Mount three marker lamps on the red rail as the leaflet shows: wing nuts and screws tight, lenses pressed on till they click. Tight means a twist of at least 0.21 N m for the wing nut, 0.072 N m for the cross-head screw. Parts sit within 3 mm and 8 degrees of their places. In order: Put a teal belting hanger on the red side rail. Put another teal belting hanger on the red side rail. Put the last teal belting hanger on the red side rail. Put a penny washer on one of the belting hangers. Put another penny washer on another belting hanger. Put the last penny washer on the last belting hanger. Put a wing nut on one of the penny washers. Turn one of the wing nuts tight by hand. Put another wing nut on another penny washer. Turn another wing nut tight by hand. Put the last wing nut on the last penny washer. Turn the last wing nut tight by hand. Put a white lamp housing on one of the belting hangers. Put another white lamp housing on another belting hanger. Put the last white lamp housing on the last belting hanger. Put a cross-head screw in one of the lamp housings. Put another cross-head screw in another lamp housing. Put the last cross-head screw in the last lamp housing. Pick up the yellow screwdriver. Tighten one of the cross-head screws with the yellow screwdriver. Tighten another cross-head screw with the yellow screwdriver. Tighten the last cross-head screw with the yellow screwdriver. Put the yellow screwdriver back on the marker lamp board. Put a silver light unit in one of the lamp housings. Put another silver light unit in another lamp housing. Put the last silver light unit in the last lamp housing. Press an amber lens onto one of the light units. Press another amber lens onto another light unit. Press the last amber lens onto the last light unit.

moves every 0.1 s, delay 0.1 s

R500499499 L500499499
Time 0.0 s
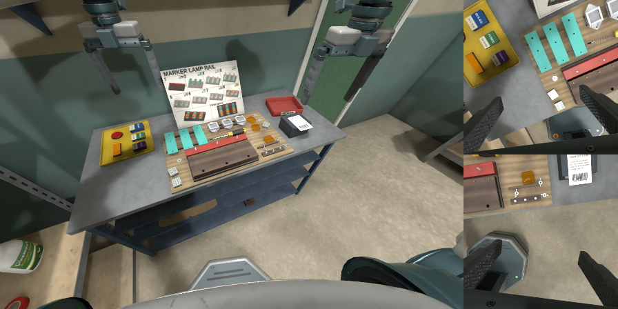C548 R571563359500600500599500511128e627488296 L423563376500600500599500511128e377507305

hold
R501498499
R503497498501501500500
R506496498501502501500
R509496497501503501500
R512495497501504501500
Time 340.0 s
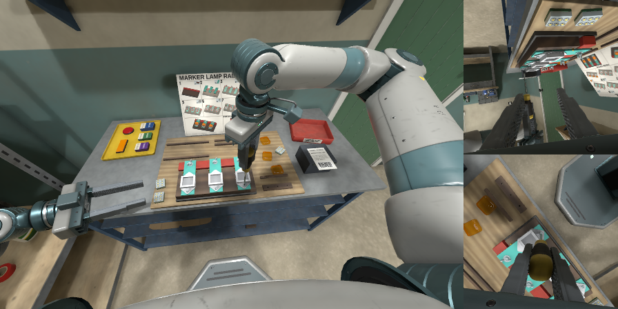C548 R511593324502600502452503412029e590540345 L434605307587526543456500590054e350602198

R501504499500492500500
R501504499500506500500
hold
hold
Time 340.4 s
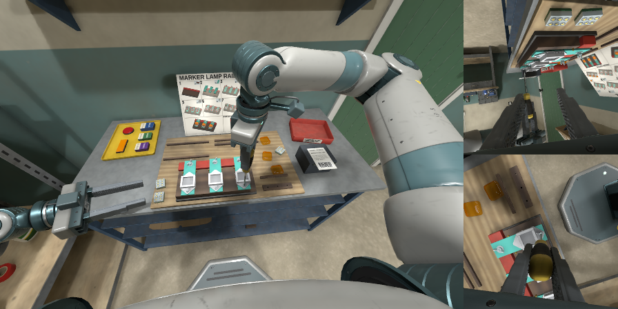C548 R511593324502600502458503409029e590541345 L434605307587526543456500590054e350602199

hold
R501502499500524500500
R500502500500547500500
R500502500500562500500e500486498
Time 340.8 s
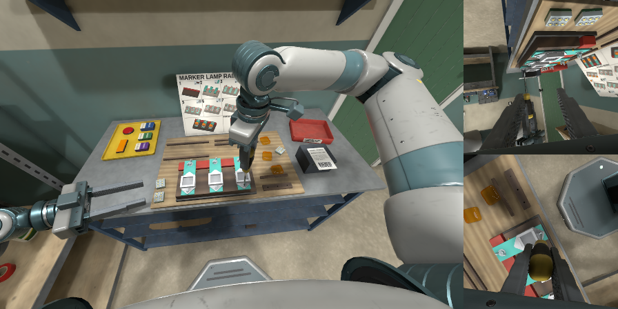C548 R511593324502600502444503417029e590540345 L434605307587526543456500590054e350602199

R500502500500566500500
R500502500501566500500
R500502500501566500500
R501502501501566500500
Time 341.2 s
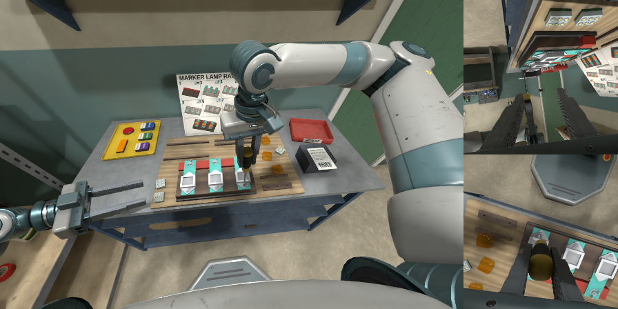C548 R510593325503600500400503494029e590534344 L434605307587526543456500590054e350602199

R501502501500567501500e505486495
R502502501500567501500
R502502501500567500500
R502502501500566500500
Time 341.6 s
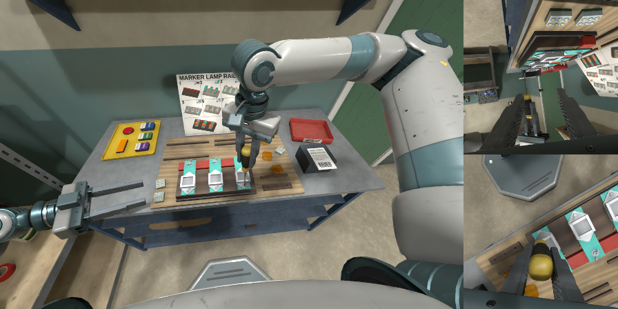C548 R510593325501600498429502570029e593529343 L434605307587526543456500590054e350602199

R502502501500566500500
R502502500500566500500e505485494
R503502500501567500500
R503502499501567500500
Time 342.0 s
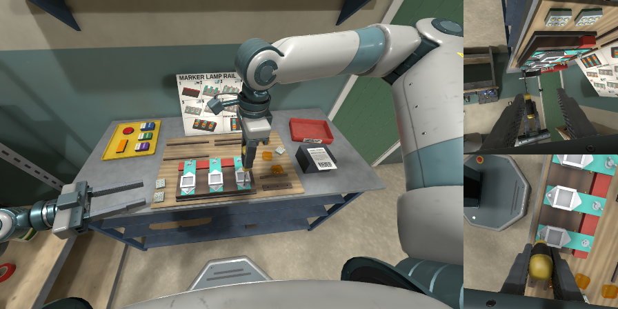C548 R511593326500600497493503600029e595526341 L434605307587526543456500590054e350602199

R503502500500566500500
R503502500500566500500
R502502499500564500500e502484494
R502502498500551500500
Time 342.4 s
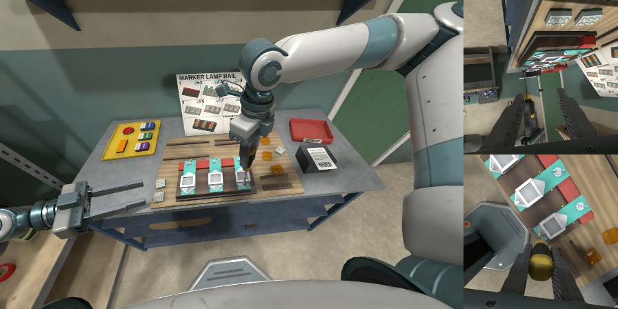C548 R511593326498600498569503572029e597520339 L434605307587526543456500590054e350602199

R502502499500536500500
R502502499500526500500
R502502499500523500500
R502502499500523500500
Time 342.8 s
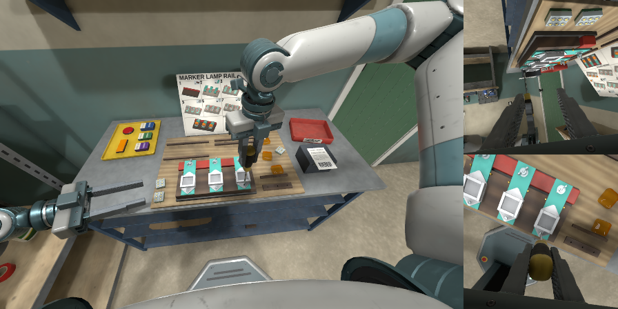C548 R512593326497600500595503530029e597515337 L434605307587526543456500590054e350602199

R501502498500525500500
R501502498500538500500
R501502498500549500500e496484495
R501502498500546500500
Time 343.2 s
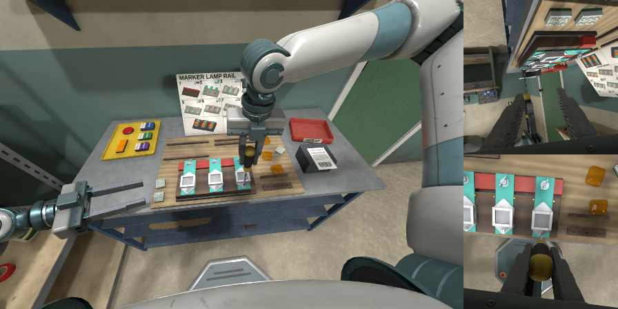C548 R512593325498600501599502487029e596512336 L434605307587526543456500590054e350602199

R501499499500496500500
hold
hold
hold
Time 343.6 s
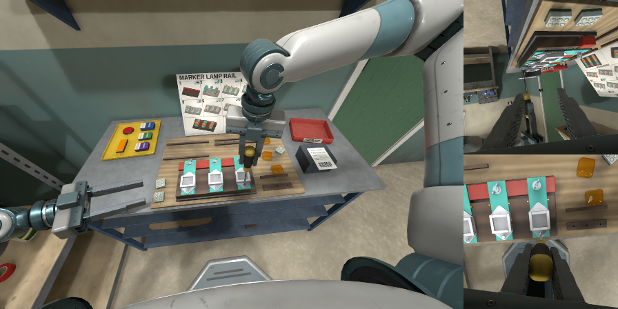C548 R512593325498600501599502489029e596511335 L434605307587526543456501590054e350602199

hold
hold
R501501498500517500500 L509495510501499498500
R501502498500535500500 L519490522502498496497
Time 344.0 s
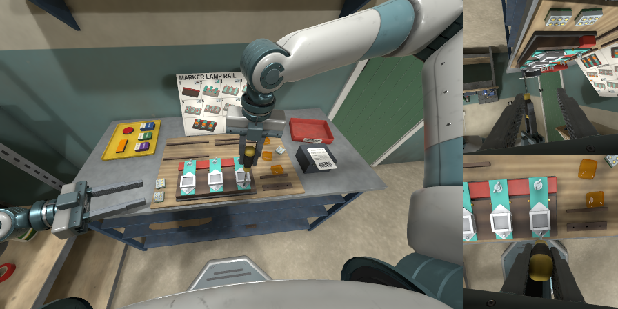C548 R512593325498600501599502484029e596511336 L435604308587525543455500589054e350603200

R501502498500546500500 L528484534504498494500
R501502498500546501500 L533481540504497493500
R502501498500530501500 L535479544505497492500
R502500499500512501500 L536479545505496492497
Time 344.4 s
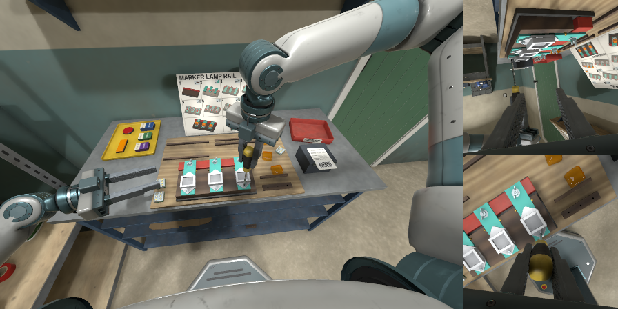C548 R512593325499600502580502440029e595508334 L444599320587517546453500588051e348605212

R501498499500501500500 L536479545505496491500
R501492499500498500500 L537479545505497492500
R501477498 L539481543504497492500e529533560
R499461500499497499500 L541484540503497494500e533532558
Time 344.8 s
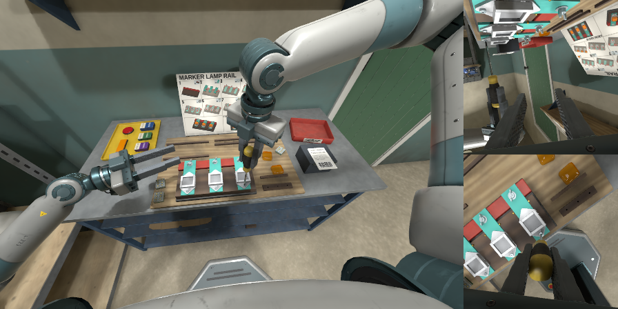C548 R512590324499600502578502437029e595505333 L459591338586504550450500586048e355617239

R490455507498488499500 L540490532
R478457517498476498500 L535495524501499499497
R464472529499463499500 L522498514
R454487537500453499500e455513521
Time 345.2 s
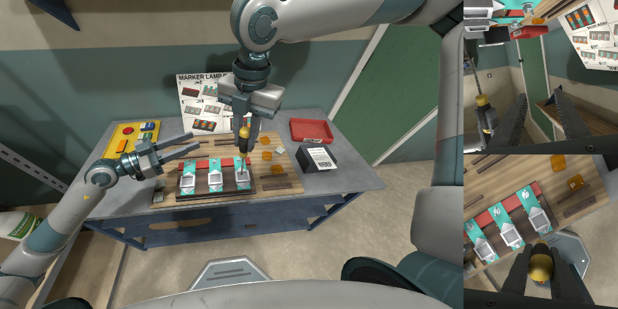C548 R506577329500600500588500453029e592501332 L470589348586500552448500586045e363624252

R449497541501448500500
R448499541501447501500
R451502539501447501500
R456507535501451501500
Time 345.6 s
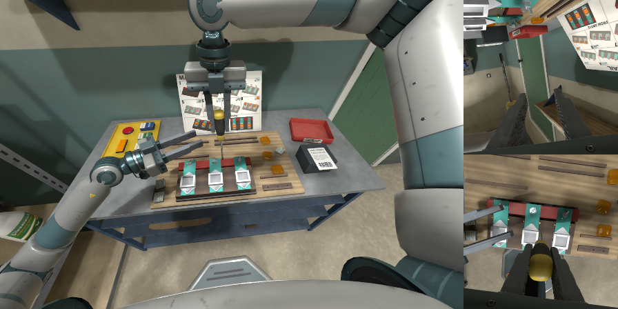C548 R488575343500600499599500516029e575507339 L472589349585500552448500585045e365625255

R469517525501466501500
R483524514501484502500e485520508
R494519505
R500509501501499502500
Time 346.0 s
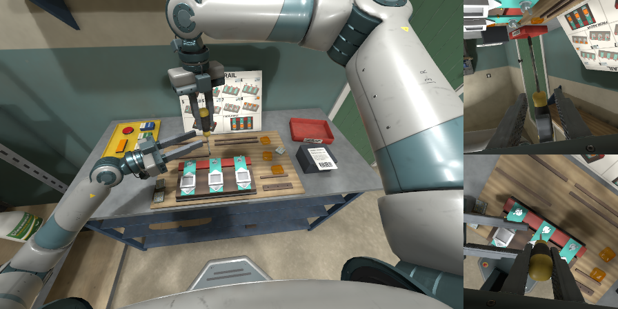C548 R478581352500600499586501552029e563516344 L472589349585500552448500585045e366625254

hold
hold
hold
hold
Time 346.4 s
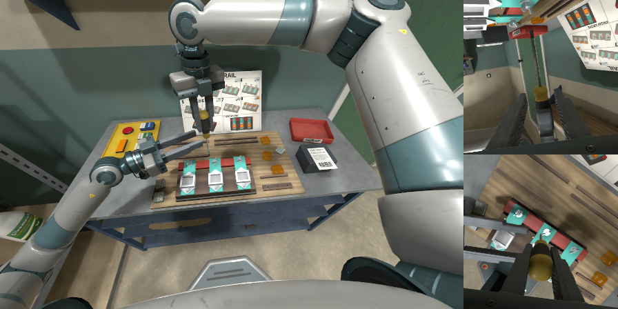C548 R477582352498600500585502552029e563517345 L472589349585500552448500585045e365625255

R501499499
hold
hold
L503499500
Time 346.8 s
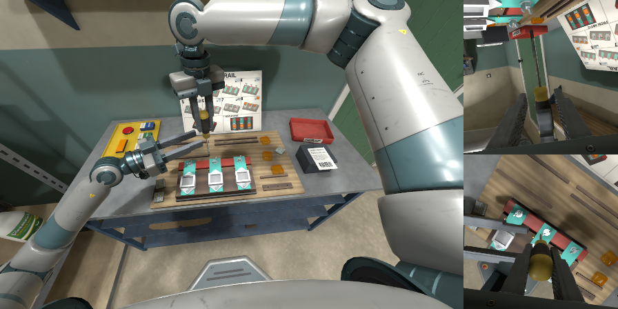C548 R477582352498600500585502552029e563517345 L472589349585500552448500585045e365625255

L510499504
L519499510
L524498513
L524498513
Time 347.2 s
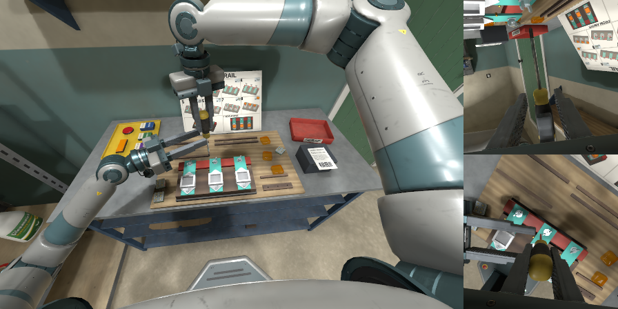C548 R477582352498600500585502552029e563517345 L476589351585500552448500585045e368627258

L516498508
hold
hold
hold
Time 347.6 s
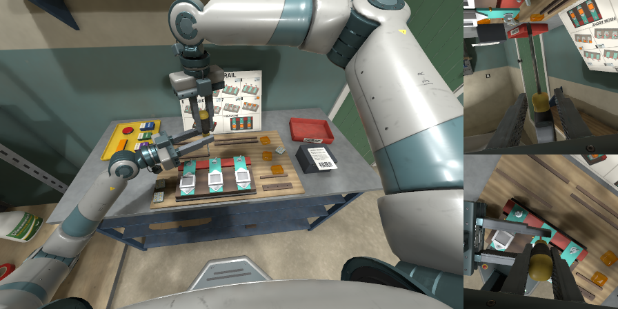C548 R477582352498600499585502552029e563517344 L480589354585500552448500585045e374630263

L501499499500500500460
L502499499500500500460
L502499499500500500474
hold
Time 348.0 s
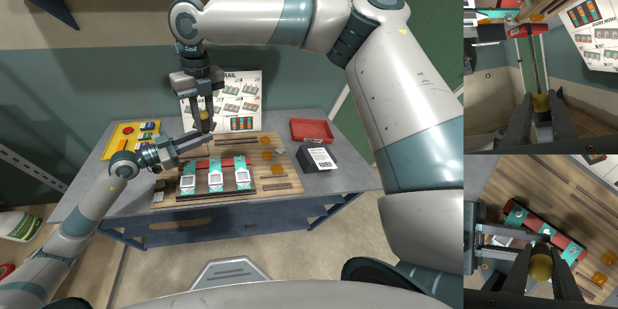C548 R477582352498600499585502552029e563517345 L480589354585500552448500585025e374630263

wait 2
R501499499500500500525
hold
L501499499
hold
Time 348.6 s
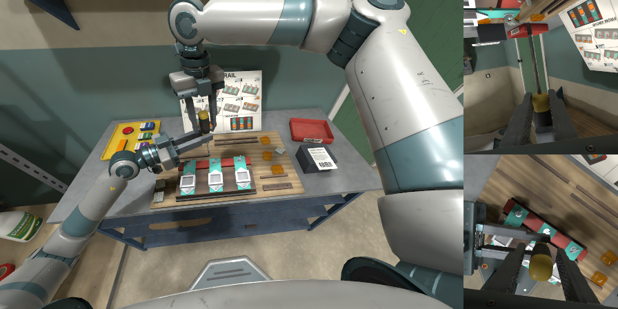C548 R477582352499600499585502552053e563517345 L481589354585500552448500585025e374630263

hold
R501487499
R501470499
R502452499
R504442499
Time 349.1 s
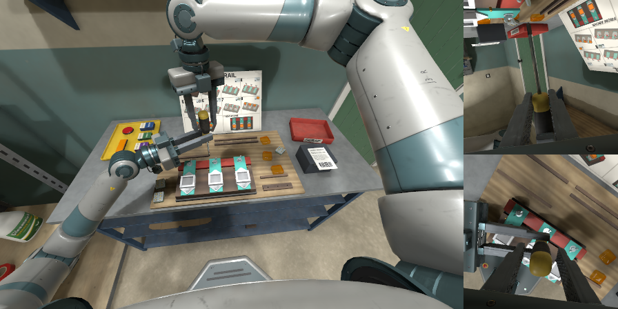C548 R477576352498600499585502552054e563513343 L480589354585500552448500585025e374630263

R519450499e513476489
R539469500e533486491
R556490501e551499494 L510503505494499506500
R565504502e558509495 L520508513486496515500
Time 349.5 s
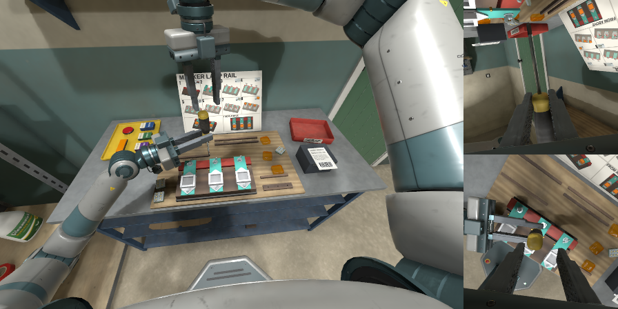C548 R483561352499600500585501552054e568507340 L481589354585500552448500585025e375630264

R567512502e560514493 L526512519479493523500
R566515502500500499500 L523517520474491528500
R565514502 L518519517472490530500
R565514501 L512520512470490531500
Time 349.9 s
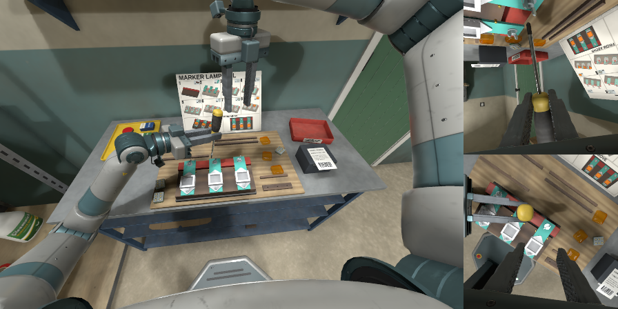C548 R509565353498600500585501552054e595512336 L489595360576538553441507580025e385620292

R565514500 L509520508470490532500
R565514501e554518477 L507520505470491533500
R565514501 L507520504470491533500e551434563
R565514501 L506519502470491532500e545425554
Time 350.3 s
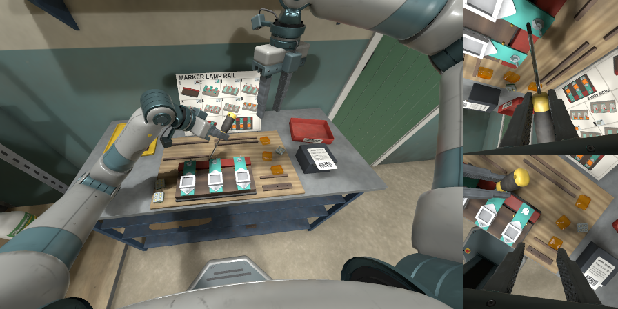C548 R533570354498600500585501552054e616519327 L493603364546581537428510569025e402598319

R563518501 L505518502471491532500e543418546
R560523501 L503517501471492531500e547419537
R554533501 L506518504481504525500e542429526
R546542500500501498500 L510521509493522516500e527442515
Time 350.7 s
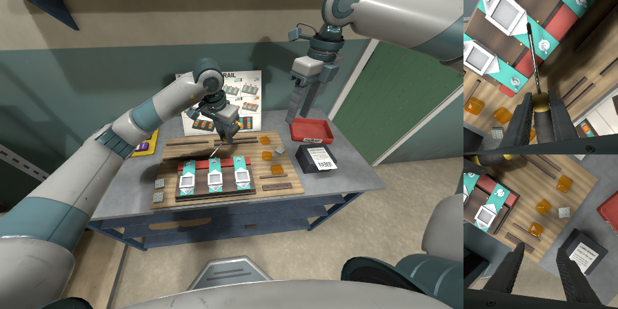C548 R556578355498600500585502552054e633528316 L495610365506600505419502559025e419569333

R534551500 L512526512502536508500e516457508
R521557499 L511529513505542504500e512479504
R511555500501500499500 L511534511505542502500
R505549499 L511541509504541501500
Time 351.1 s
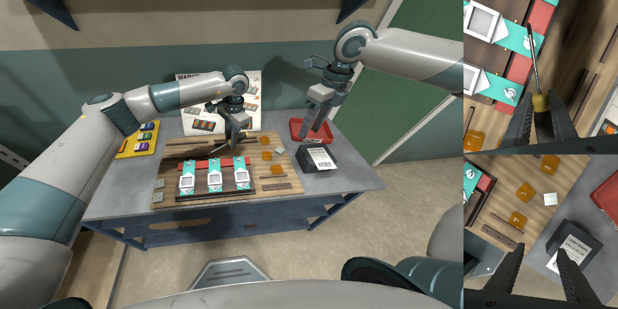C548 R568598356500600499586500552054e640538310 L499620370495600505451493587025e424559336

R501532499 L509541506503536500500
R499515499 L505536502502530500500
L501525500501519500500
L500516499501509499500
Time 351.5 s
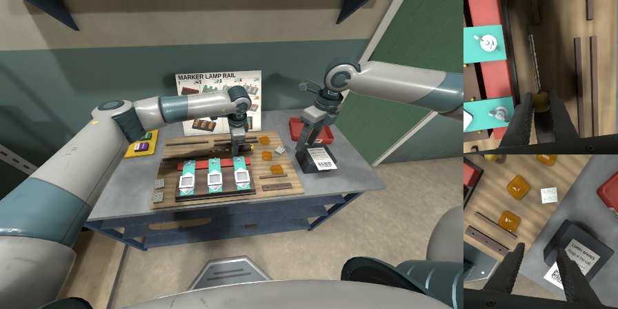C548 R569609355500600500586500552054e640542310 L502635372497599510493490599025e424566335

L500508499
hold
L499500499500500500500
hold
